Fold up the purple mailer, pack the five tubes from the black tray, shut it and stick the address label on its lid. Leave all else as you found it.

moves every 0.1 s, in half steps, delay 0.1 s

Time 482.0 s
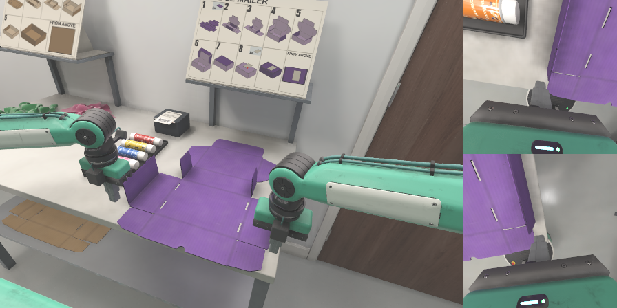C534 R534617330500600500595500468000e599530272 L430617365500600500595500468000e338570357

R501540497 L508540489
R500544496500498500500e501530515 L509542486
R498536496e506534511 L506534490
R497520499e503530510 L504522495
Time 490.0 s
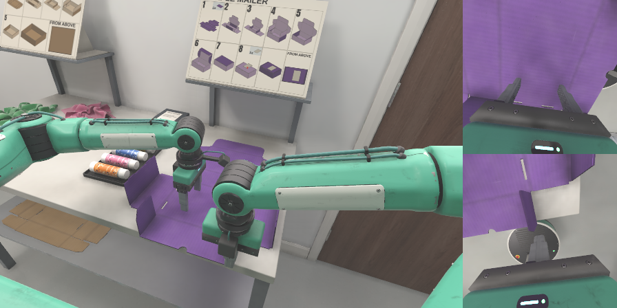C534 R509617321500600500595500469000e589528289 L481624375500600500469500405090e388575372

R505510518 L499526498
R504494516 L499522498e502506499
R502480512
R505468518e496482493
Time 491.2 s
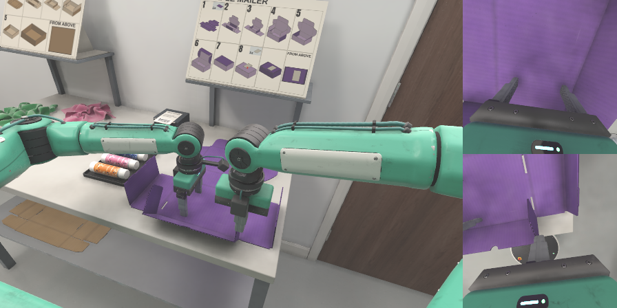C534 R515605339500600499595500470000e587525289 L481626375500600500470500405090e388575372

R517504552e491508516
R515512549e492514518
R514512543e492512518
R514486526e497498504
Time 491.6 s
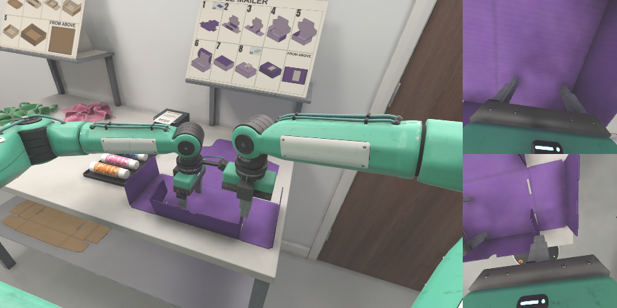C534 R518606350500600500595500469000e585527293 L481626375500600500470500405090e388575372

R518458517e503488489
R535458540e500494496
R551474575e493506513
R558490591e486514525
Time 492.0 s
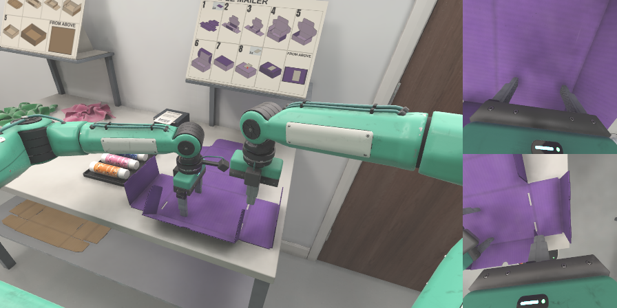C534 R525600358500600500595500469000e585526292 L481626375500600500470500405090e388575372

R556498597e479516534
R548510599
R537518603
R529526605
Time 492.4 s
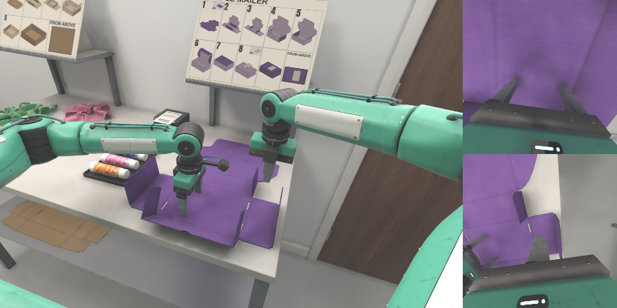C534 R536600379500600500595500469000e580531302 L481626375500600500470500405090e388575372

R522534604e442538570
R508546596e437544568
R493556581e436550563
R478562548e452544546
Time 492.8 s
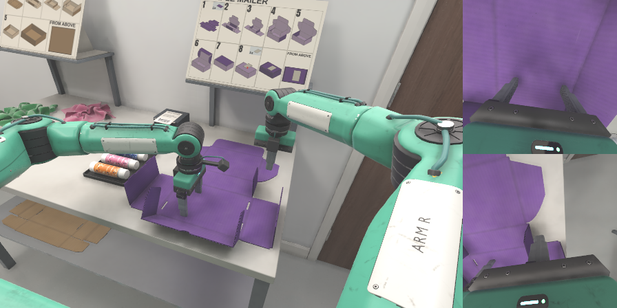C534 R540609400500600499595500469000e567540315 L481626375500600500470500405090e388575372

R467556515
R473536492 L499522498
R485516481
R495496482
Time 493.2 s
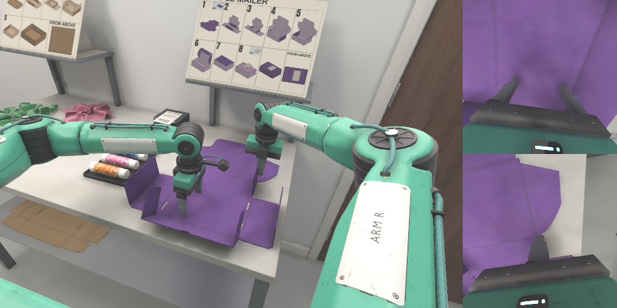C534 R535618403500600500595500469000e566543317 L481626375500600500470500405090e388575372

R496482484
R491470480
R489462472
R487464464502498499500
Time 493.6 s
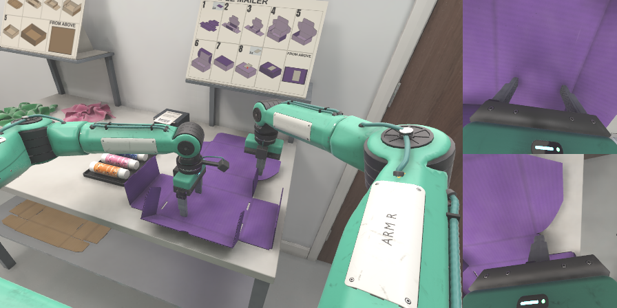C534 R534614400501600501595500469000e568539315 L481626374500600499469500405090e388575372

R486466457508498498500e525464471
R484474452510500497500
R484480449512500496500
R482488446512500496500
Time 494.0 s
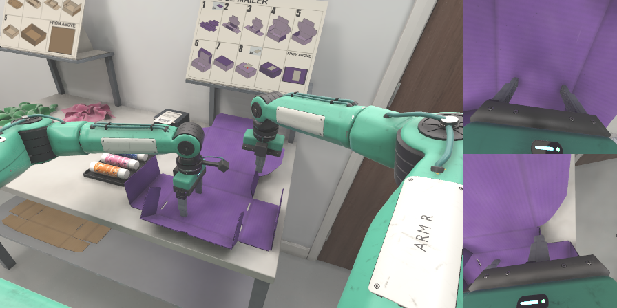C534 R531606392503600509595500469000e575531307 L481626374500600499468500405090e388575372

R482494446512500496500
R482504446510500497500e522482470
R485510447508500498500e518486474
R486518448e515494481
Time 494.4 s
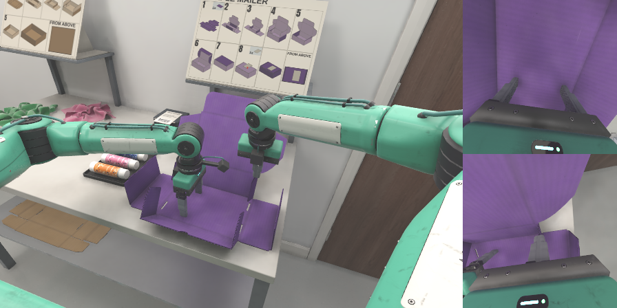C534 R528604381506598519595500470000e580527299 L481626374500600500468500405090e388575372

R487522455
R491524471
R495522487
hold
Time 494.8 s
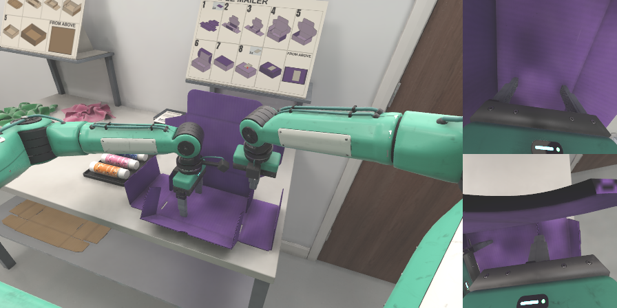C534 R525607373506598520595500470000e582527297 L481626374500600500468500405090e388575372

R503514501
hold
hold
hold
R501512502 L498490501
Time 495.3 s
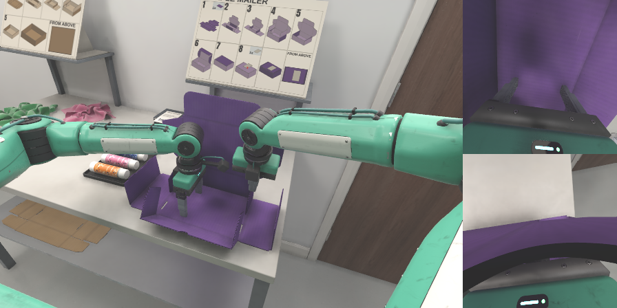C534 R525607373506598520595501470000e582527297 L481626374500600500468500405090e388575372

L498452501503500501500
R502510499 L497404499
L488378490500502500500
L457394475
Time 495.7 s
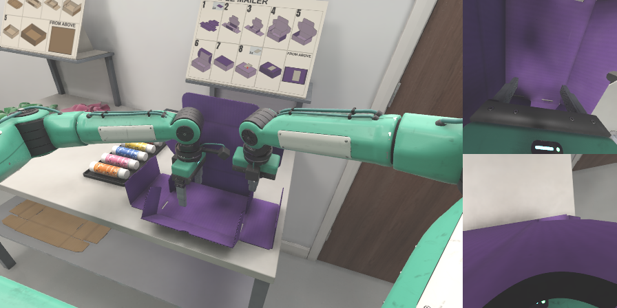C534 R525608373506598520595501470000e582527297 L480609374500600500468500405090e388567373

L424428459500502500500e432464496
L398470448e403484488
R501510497499500498500e497502506 L392502447
L424536464
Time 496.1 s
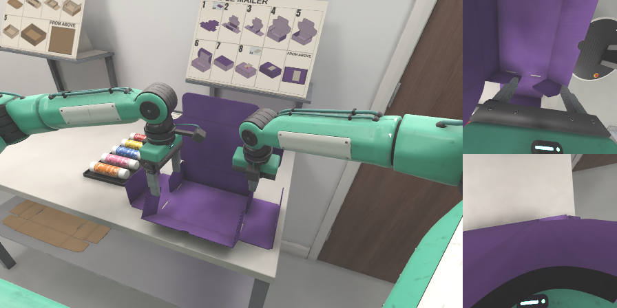C534 R525608373506598520595500470000e582527297 L460600364500600501467501406090e369562370

L466554487
L496538514
L509502534
L514486540
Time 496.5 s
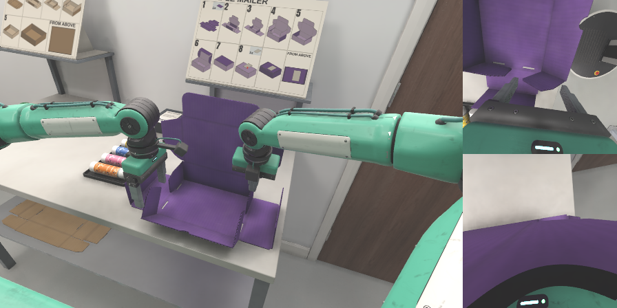C534 R525608373506598520595500470000e582526297 L457607367500600500467500406090e365566369

L514488540
L514492540
L515498542
L515504542
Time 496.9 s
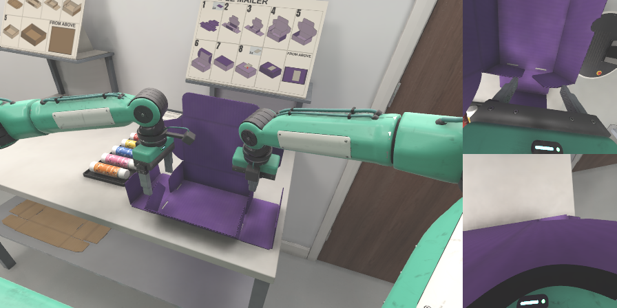C534 R525608373506598520595500470000e582526297 L460605375500600500467500406091e369565370

L515510542
L514514538
L510518531
L505522518
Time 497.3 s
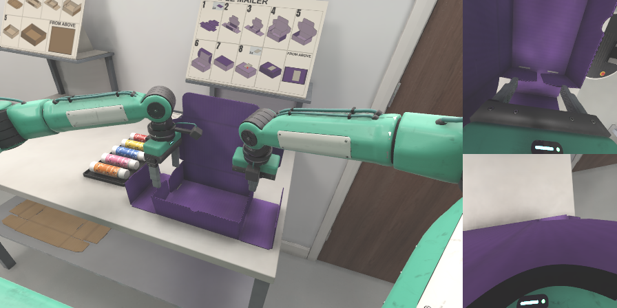C534 R525608373506598520595500470000e582526297 L463607384500600499467499406091e372566371

L504526507
L501524502
hold
L500524500
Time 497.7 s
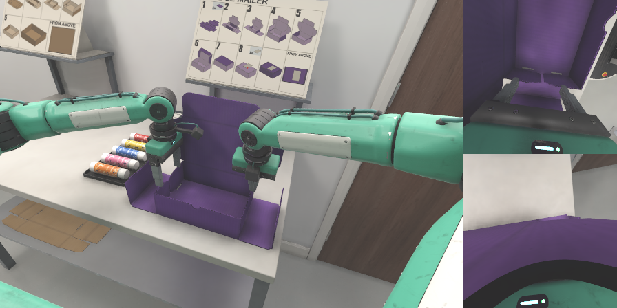C534 R525608373506598521595500470000e582527297 L463608384500600500467500406088e372566371

hold
R500506496497500499540
R502480487497500499540
R510456472496500500540
R536450444487500500523
R560470418476502502500e540492440
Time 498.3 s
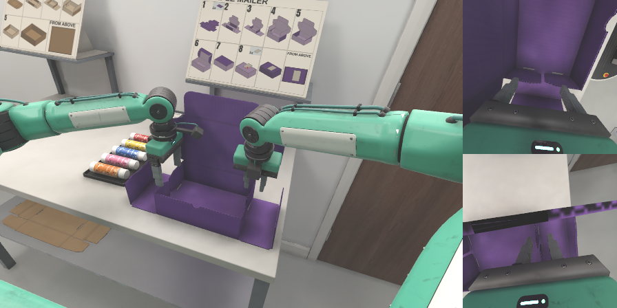C534 R527602369506598518595499470044e585524291 L463608385501600501467502406090e372566371

R568508416471502502500e542508446
R562544429473502501500e535526463
R538568457482500500500e521534489
R516568483e506530508
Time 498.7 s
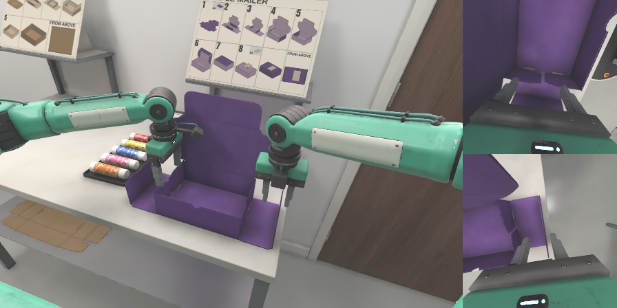C534 R540606352505600500595495469043e593528283 L463608385501600502467502406090e372566371

R503542496
hold
R500500500
hold
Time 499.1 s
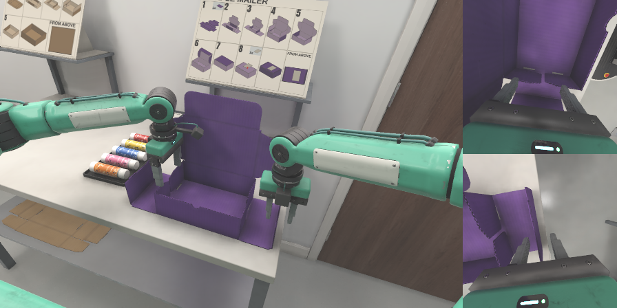C534 R541613351505600499595495470043e593530284 L463608385501600502467502406090e372566371

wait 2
R499500503
hold
R501500502
hold
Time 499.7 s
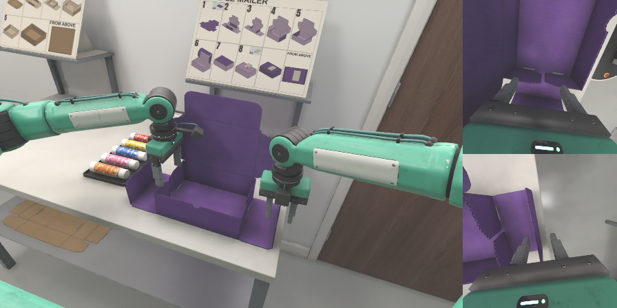C534 R541613352505600498595495469043e593530284 L463608385501600502467502406090e372566371

hold
hold
R498500501500500500460
R498500501500500500460
R500500500500500500468
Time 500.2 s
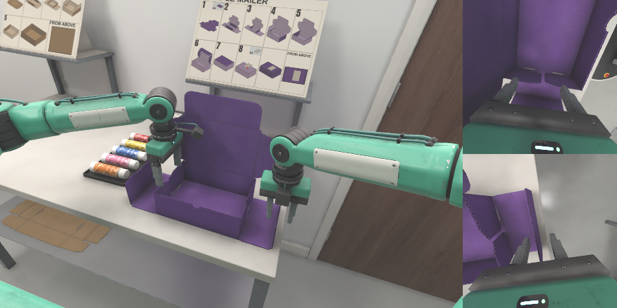C534 R541613352505600499595495469021e593530284 L463608385501600502467502406090e372566371

hold
hold
hold
hold
